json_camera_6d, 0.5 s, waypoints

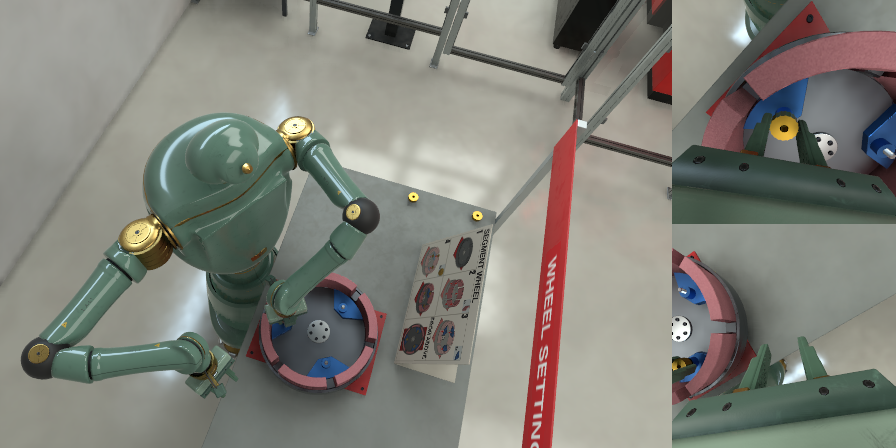R -283 418 1200, 25 61 75, -58 72 -39, 39. L -145 280 1379, -6 44 90, 94 -27 19, 34. Base. Camera 2307, 6 -44 -90
{"right": {"position": [-0.283, 0.418, 1.200], "rotation": [0.777, 0.341, -0.529, -0.579, 0.715, -0.391], "gripper": 0.039}, "left": {"position": [-0.145, 0.280, 1.379], "rotation": [-0.324, -0.858, 0.398, 0.944, -0.266, 0.195], "gripper": 0.034}, "base": [0.000, 0.000, 0.000]}

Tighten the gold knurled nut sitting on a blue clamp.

{"right": {"position": [-0.283, 0.418, 1.200], "rotation": [0.777, 0.341, -0.529, -0.579, 0.715, -0.391], "gripper": 0.039}, "left": {"position": [-0.146, 0.281, 1.380], "rotation": [-0.329, -0.857, 0.396, 0.942, -0.271, 0.197], "gripper": 0.046}, "base": [0.000, 0.000, 0.000]}
